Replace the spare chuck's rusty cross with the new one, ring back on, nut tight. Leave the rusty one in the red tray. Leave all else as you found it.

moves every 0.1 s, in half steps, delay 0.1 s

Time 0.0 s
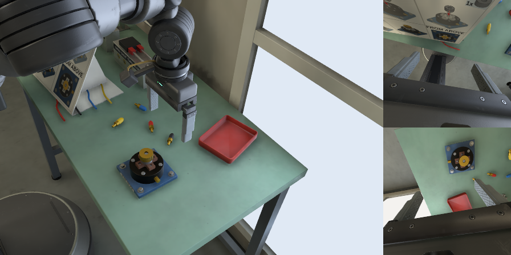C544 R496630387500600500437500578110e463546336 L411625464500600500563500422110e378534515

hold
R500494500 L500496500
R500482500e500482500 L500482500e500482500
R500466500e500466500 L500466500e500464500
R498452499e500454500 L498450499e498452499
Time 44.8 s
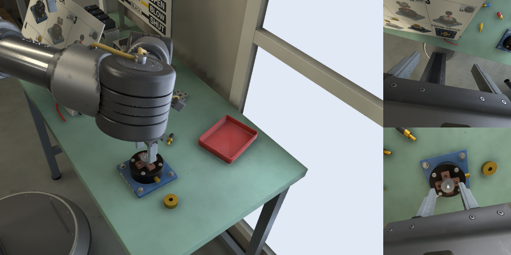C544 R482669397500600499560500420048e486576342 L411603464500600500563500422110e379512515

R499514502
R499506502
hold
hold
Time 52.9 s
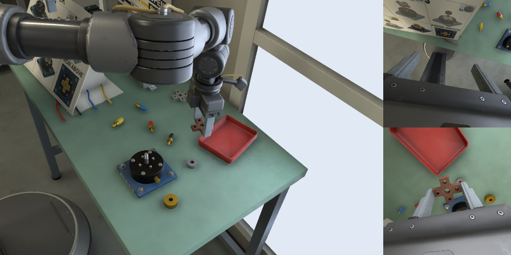C544 R520662419499600500534500406057e493571367 L411603464500600500563500422110e378512515

R587528553499522498500
R576536547501520498500
R554544530501520498500
R530544517499520498500
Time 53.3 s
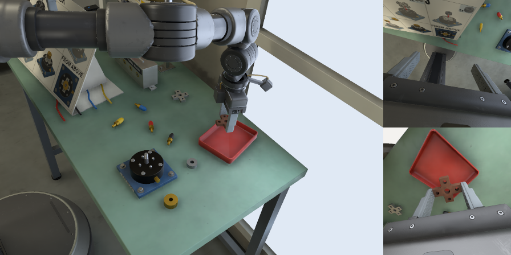C544 R536668429499600500520501402057e494576389 L411603464500600500563500422110e378512515

R513530504499514498500
hold
hold
hold
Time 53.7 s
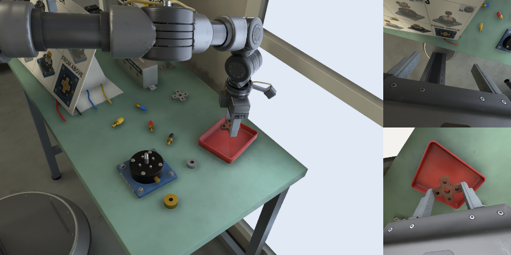C544 R539673431500600500512500401057e493582397 L411603464500600500563500422110e378512515

hold
R500516500
R500532500
R498542499
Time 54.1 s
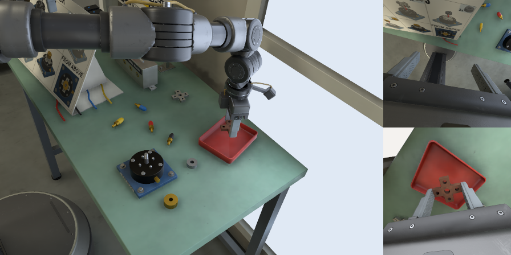C544 R539675430500600500512500401057e493582397 L411603464500600500563500422110e378512515

R500538500
R498536499
R499532502
R499524502
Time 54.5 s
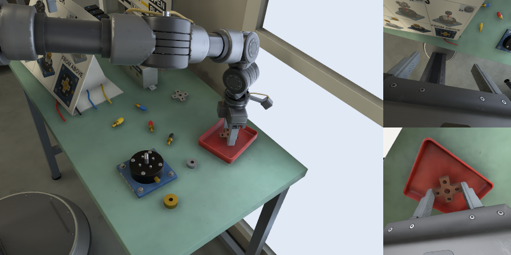C544 R539683430500600500512500401057e492588400 L411603464500600500563500422110e378512515

R500514500
hold
hold
hold
hold
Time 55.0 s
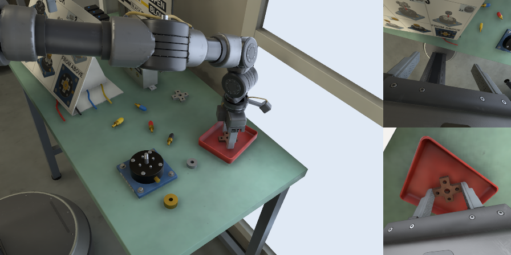C544 R539686431500600500512500401057e491591401 L411603464500600500563500422110e378512515

R500500500500500500518
hold
hold
hold
R500498500
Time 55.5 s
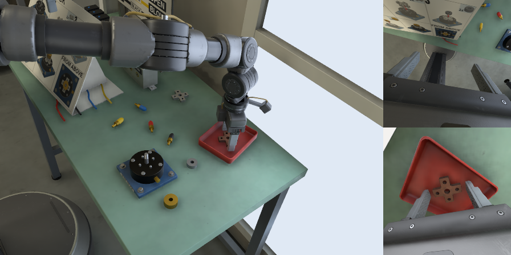C544 R539686430500600500512500401075e491591401 L411603464500600500563500422110e378512515

R500480500
R500458500
R500446500
R495448503500498500500
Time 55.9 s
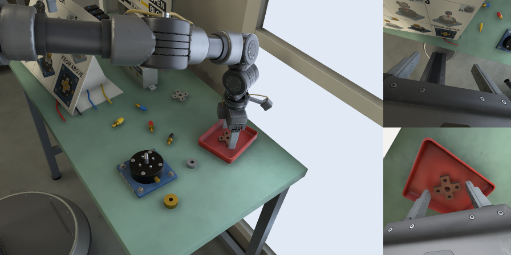C544 R539682431500600500512500401075e492588400 L411603464500600500563500422110e378512515

R481458523500494500500
R464468546500492500500e503468503
R449478568500490500500
R441486579500488500500
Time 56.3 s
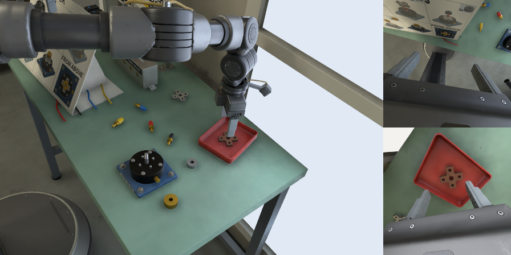C544 R536673435500600500515500401075e493581397 L411603464500600500563500422110e378512515

R437492586500488500500
R435494585499488502500
R436496583499488502500
R436498581500488500500
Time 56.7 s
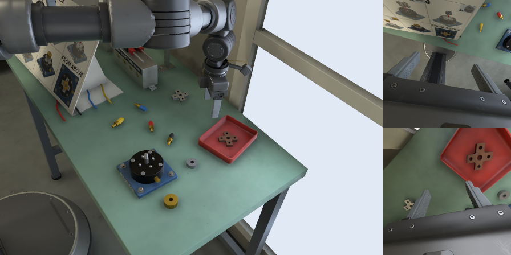C544 R524671452500600500523500403075e491579405 L411603464500600500563500422110e378512515

R438500582500488500500
R438502582500488500500
R442506577500490500500
R446512570502488501500
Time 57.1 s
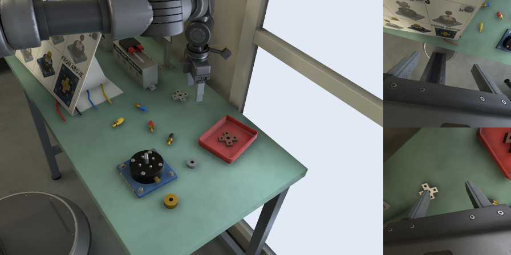C544 R511671468500600500531500405075e487580417 L411603464500600500563500422110e378512515

R459520553502488501500
R475526534500490500500
R487520515500494500500
hold
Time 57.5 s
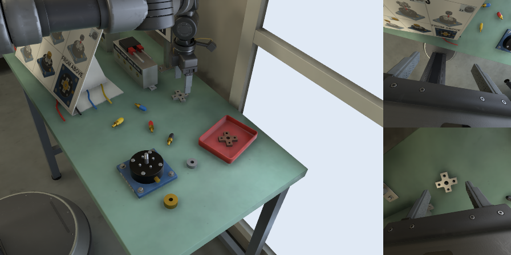C544 R503675480500600500539500408075e482583427 L411603464500600500563500422110e378512515

R500500500
hold
hold
hold
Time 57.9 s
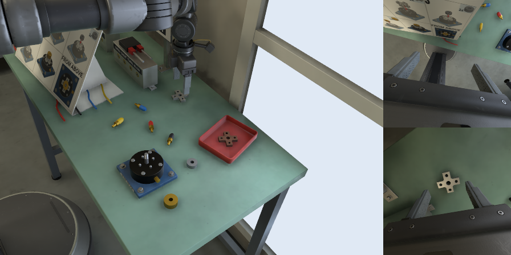C544 R502676481500600500540500408075e482584428 L411603464500600500563500422110e378512515

hold
R502500501
hold
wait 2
R497524497
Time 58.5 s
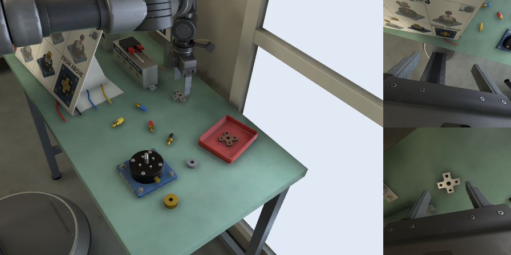C544 R502676481500600500540500408075e482584428 L411603464500600500563500422110e378512515

R496546493500498500500
R496552493
R501538498
R500526500
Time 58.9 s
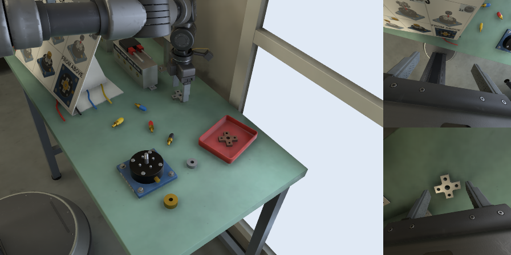C544 R502684480500600500540500409075e481588428 L411603464500600500563500422110e378512515

R498516499
R500506500
hold
hold
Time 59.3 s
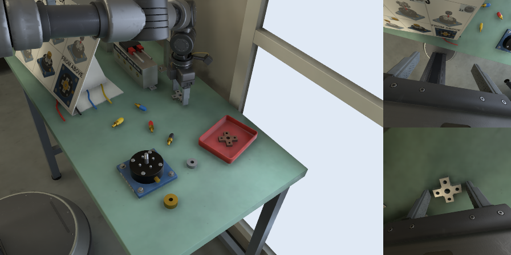C544 R502687480500600500540500409075e480591429 L411603464500600500563500422110e378512515

R500500500500500500472
hold
hold
hold
hold
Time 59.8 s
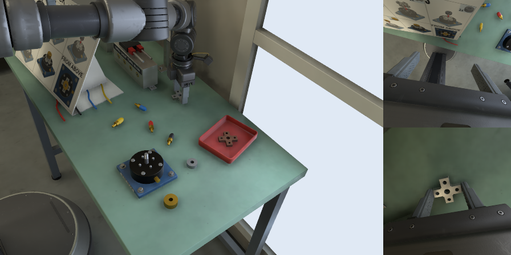C544 R502687480500600500540500409057e480591429 L411603464500600500563500422110e378512515

hold
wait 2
R498476499
R499452498
R496430480500498500500e527446466
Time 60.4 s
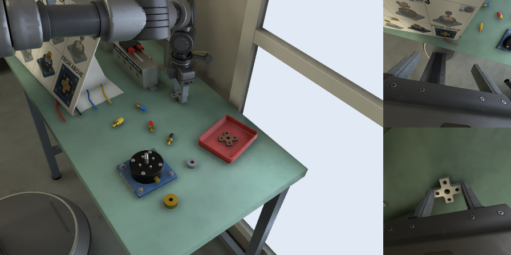C544 R502684480500600500540500409057e481590429 L411603464500600500563500422110e378512515

R490426455499494502500e536440442
R484436428500494500500e543448413
R480450406500494500500e540450401 Le501500498
R477462395499492502500e536450394
